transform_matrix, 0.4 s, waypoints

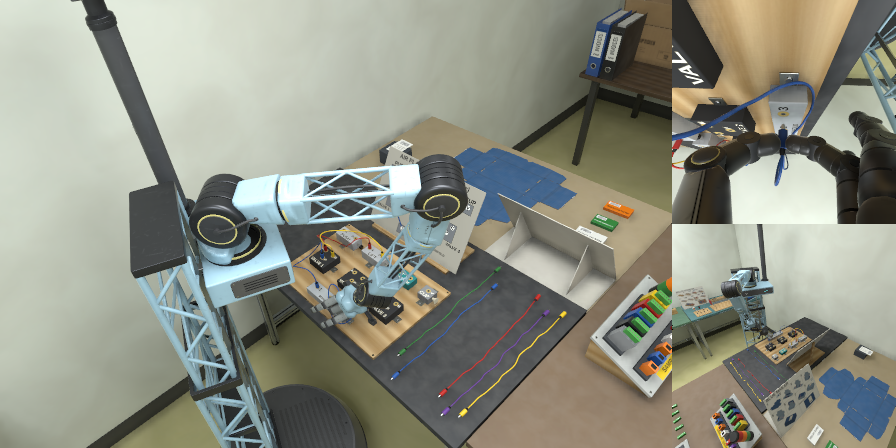R 331 118 82, -23 64 -73, -94 -34 0, 5, tips 0 -16 158, 30 94 177, 0 12 161, -30 94 177. Camera 100 -960 1393, 17 74 -66, 94 -32 -11
matrix: 0.246 -0.942 -0.228 0.331 -0.689 -0.336 0.642 0.118 -0.681 -0.001 -0.732 0.082; gripper: 0.005; thumb: 0.000 -0.016 0.158; index: 0.030 0.094 0.177; middle: 0.000 0.012 0.161; ring: -0.030 0.094 0.177

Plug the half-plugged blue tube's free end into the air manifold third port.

matrix: 0.247 -0.942 -0.228 0.331 -0.683 -0.336 0.648 0.117 -0.687 -0.005 -0.727 0.077; gripper: 0.000; thumb: 0.000 -0.010 0.154; middle: 0.000 0.002 0.155
